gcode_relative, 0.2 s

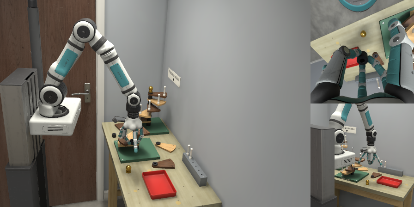R 463 -8 184, 1 -1 -100, 89 46 0, 21, tips 0 -17 146, 90 -29 145, 11 15 147, -11 16 147, -100 -33 140. Base. Camera 409 -1472 1017, 10 92 -38, 99 -8 7

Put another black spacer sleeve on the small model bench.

G91 G1 X-5.3 Y-33.6 Z-33.1 A-0.1 B0.0 C-2.6 S6.2
